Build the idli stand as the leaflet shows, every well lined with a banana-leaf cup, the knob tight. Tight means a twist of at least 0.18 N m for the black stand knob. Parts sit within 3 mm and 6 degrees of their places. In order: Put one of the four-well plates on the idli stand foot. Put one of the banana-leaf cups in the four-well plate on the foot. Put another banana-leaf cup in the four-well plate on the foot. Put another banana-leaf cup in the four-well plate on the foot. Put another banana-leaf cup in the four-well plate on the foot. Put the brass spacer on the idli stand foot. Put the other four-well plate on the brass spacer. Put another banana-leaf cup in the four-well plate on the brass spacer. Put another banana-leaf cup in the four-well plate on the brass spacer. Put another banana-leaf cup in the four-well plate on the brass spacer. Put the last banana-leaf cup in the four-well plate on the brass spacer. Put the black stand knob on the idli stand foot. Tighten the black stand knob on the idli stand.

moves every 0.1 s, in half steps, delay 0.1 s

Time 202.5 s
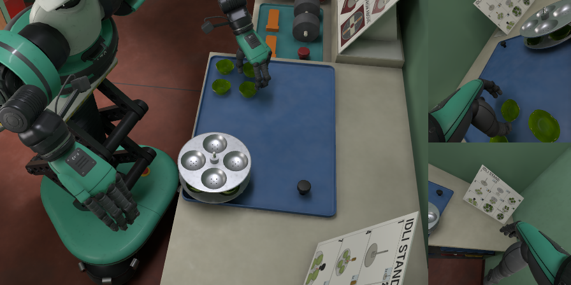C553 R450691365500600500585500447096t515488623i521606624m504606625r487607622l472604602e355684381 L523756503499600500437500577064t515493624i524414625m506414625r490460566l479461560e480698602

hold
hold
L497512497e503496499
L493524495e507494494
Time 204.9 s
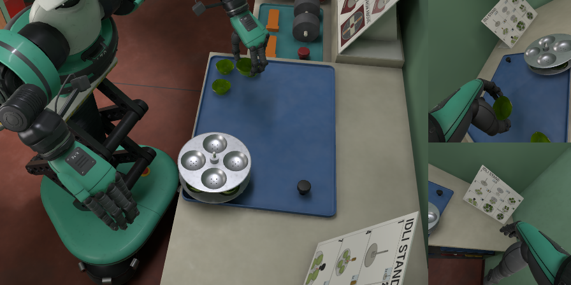C553 R450691365500600500585500447096t515488623i521606624m504606625r487607622l472604602e355683381 L518728486500600500434500575052t515487624i524420626m506420626r490460565l479461558e493688586

L470498394500496500500
L470500396500496500500e541476391
L470500396498496499500e529472393
L470498396499496497500
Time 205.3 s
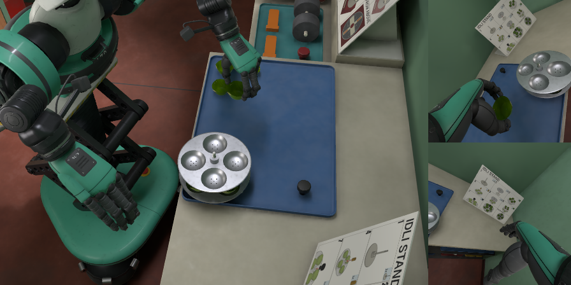C553 R450691365500600500585500447096t515488623i521606624m504606625r487607622l472604602e355683381 L512728466499600501432499573052t515487624i524420626m506420626r490460565l479461558e501685569

L470500396499496497500
L470500396498496499500
L470500396498496499500
L470502396498496499500e486492392
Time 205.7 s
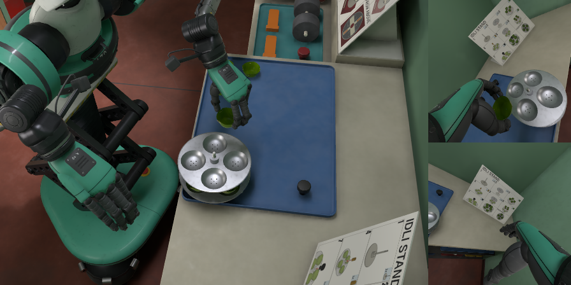C553 R450691365500600500585500447096t515488623i521606624m504606625r487607622l472604602e355683381 L505728440500600500429499571052t515487624i524420626m506420626r490460565l479461558e504681538

L471508397498496499500e477494393
L475526409498496499500e476506408
L481544427
L488550456498498499500
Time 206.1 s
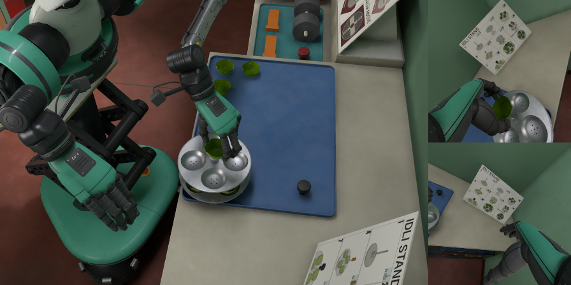C553 R450691365500600500585500447096t515488623i521606624m504606625r487607622l472604602e355683381 L499730421500600501427499569052t515487624i524420626m506420626r490460565l479461558e500681522

L497548481
L502528496
hold
hold
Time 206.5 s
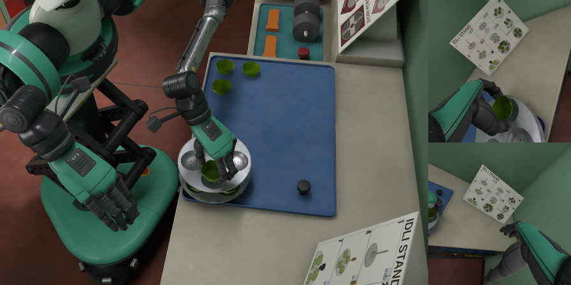C553 R450691365500600500585500447096t515488623i521606624m504606625r487607622l472604602e355683381 L497740414500600500427500568052t515487624i524420626m506420626r490460565l479461558e499686515

hold
L503512499
L503524499
L502524501
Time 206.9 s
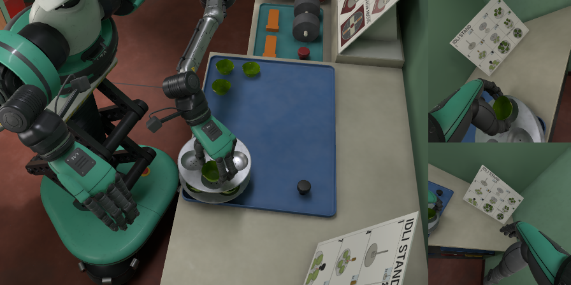C553 R450691365500600500585500447096t515488623i521606624m504606625r487607622l472604602e355683381 L498740414500600500427500568052t515487624i524420626m506420626r490460565l479461558e499686515

L500518500
L500510500t500499500
L500504500t500501500i500499500m500499500
Lt500502500i500498500m500498500
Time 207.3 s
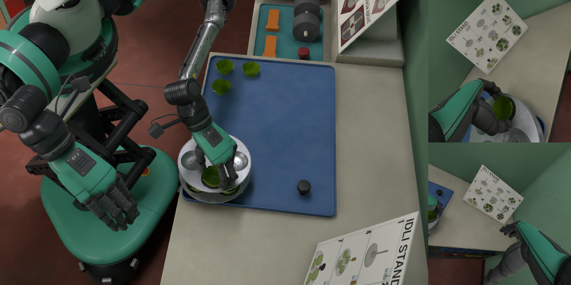C553 R450691365500600500585500447096t515488623i521606624m504606625r487607622l472604602e355683381 L498745414500600500427500568052t515487624i524420626m506420626r490460565l479461558e499688515

L500500500t500502500i500497500m500497500
Lt500503500i500497500m500496500
Lt500503500i500496500m500496500r500500501l500500501
hold
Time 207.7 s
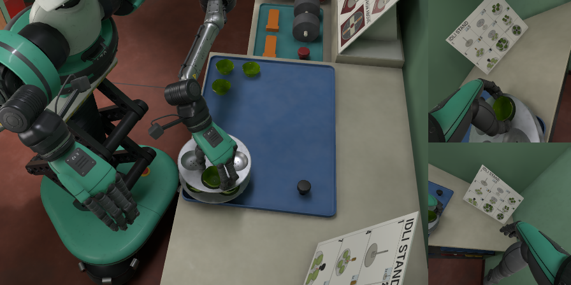C553 R450691365500600500585500447096t515488623i521606624m504606625r487607622l472604602e355683381 L498745414500600500427500568057t515489624i524417626m506417626r490460565l479461558e499689515

L499496502l500500501
L499482502
L500466504500502500500t500501500i500499500m500499500e500478506
L500458522500506500500
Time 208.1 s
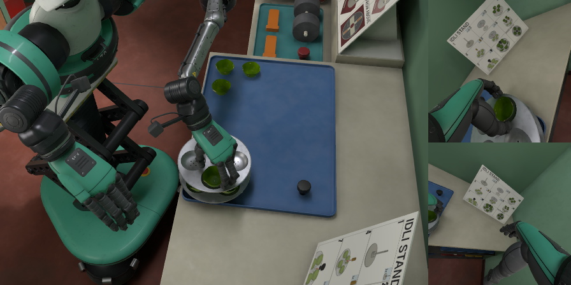C553 R450691365500600500585500447096t515488623i521606624m504606625r487607622l472604602e355683381 L498741415500600500427500568062t515492624i524414626m506415626r490460565l479461559e499686515

L500462546500512500500t500501500
L505474571500516500500
L508486590500518500500
L507494598502518501500e521498606
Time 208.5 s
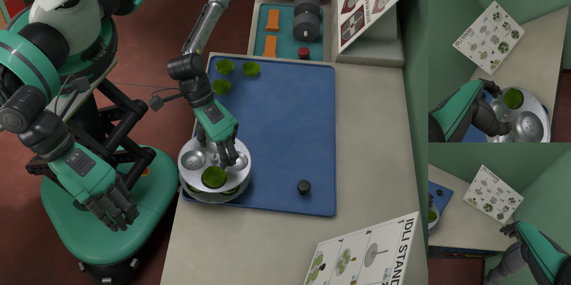C553 R450691365500600500585500447096t515488623i521606624m504606625r487607622l472604602e355684381 L499735429501600499435501576063t515492624i524414626m506414626r490460565l479461559e504684531

L505498602502520501500e512500611
L505500602502520501500e504506614
L505500602502520501500e494508612
L506500600501520503500
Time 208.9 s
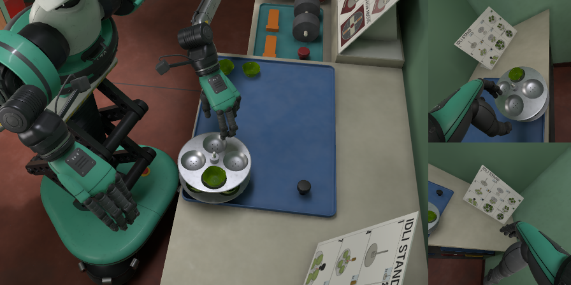C553 R450691365500600500585500447096t515488623i521606624m504606625r487607622l472604602e355684381 L500735448501600499445501584063t515492624i524414626m506414626r490460565l479461559e505685549

L506500600501520503500
L507502603502520501500
L505500602502520501500
L506500600502520501500
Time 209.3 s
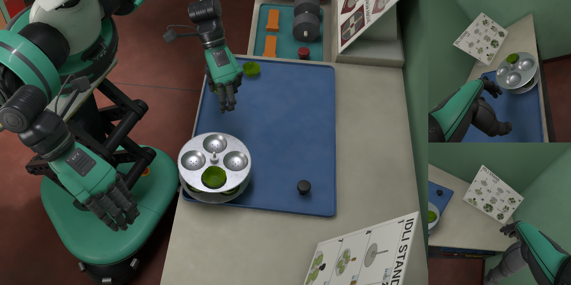C553 R450691365500600500585500447096t515488623i521606624m504606625r487607622l472604602e355684381 L501735470501600500458501591064t515492624i524414626m506414626r490460565l479461559e500688574

L506502600502520501500
L506504600499520502500
L507512598499520502500
L506534589502518501500
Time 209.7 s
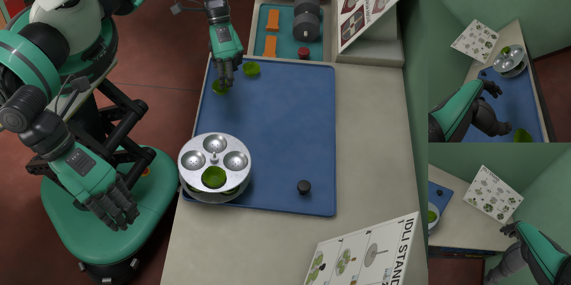C553 R450691365500600500585500447096t515488623i521606624m504606625r487607622l472604602e355684381 L502736494501600499473501596064t515492624i524414626m506414626r490460565l479461559e481694601

L506554574502518501500
L504570547
L503574525501504503500
L502564512
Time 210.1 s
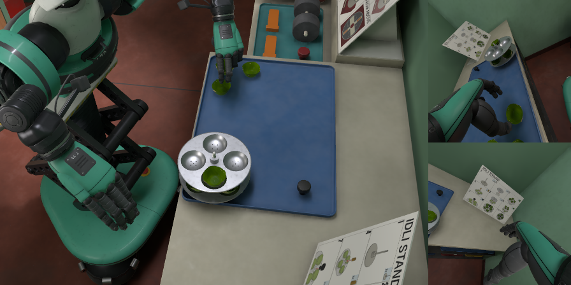C553 R450691365500600500585500447096t515488623i521606624m504606625r487607622l472604602e355683381 L503748505500600500481500598064t515492624i524414626m506414626r490460565l479461559e472697608

L501546503
L500522500
hold
hold
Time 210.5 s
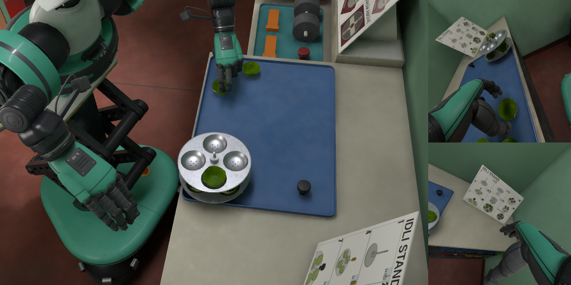C553 R450691365500600500585500447096t515488623i521606624m504606625r487607622l472604602e355683381 L503757506499600500482500598064t515492624i524414626m506414626r490460565l479461559e472698608

L500502500
L496514498
L495524496
L497524497
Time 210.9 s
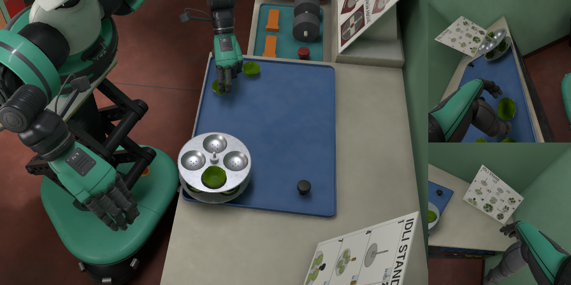C553 R450691365500600500585500447096t515488623i521606624m504606625r487607622l472604602e355683381 L503759506499600500482500598064t515492624i524414626m506414626r490460565l479461559e472698608

L498522499t500497500i500502500m500503500
L500514500t500495500i500504500m500505500
Li500504500m500505500
Lt500496500i500505500m500505500
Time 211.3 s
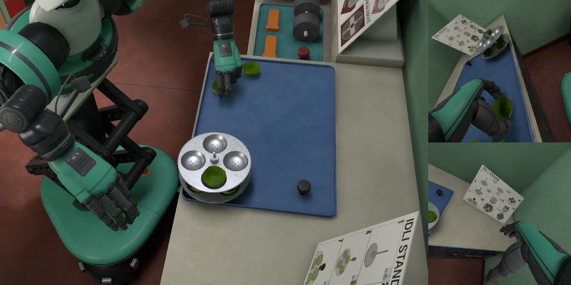C553 R450691365500600500585500447096t515488623i521606624m504606625r487607622l472604602e355683381 L503763505499600500482500598057t515489624i524417626m506418626r490460565l479461559e473699607

Lt500496500i500505500m500505500
Lt500496500i500505500
Lt500499500i500499500m500500499
L500498500r500500499
